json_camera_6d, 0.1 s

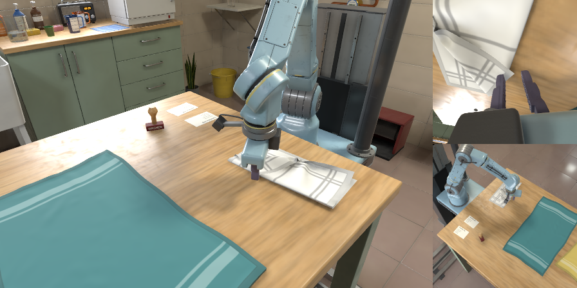R 91 46 673, 5 80 60, -27 59 -76, 26. Base. Camera 415, -2 -86 -52
{"arm": {"position": [0.091, 0.046, 0.673], "rotation": [0.961, 0.126, -0.248, -0.274, 0.589, -0.760], "gripper": 0.026}, "base": [0.000, 0.000, 0.000]}

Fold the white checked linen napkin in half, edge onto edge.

{"arm": {"position": [0.091, 0.048, 0.674], "rotation": [0.961, 0.127, -0.248, -0.274, 0.589, -0.760], "gripper": 0.026}, "base": [0.000, 0.000, 0.000]}
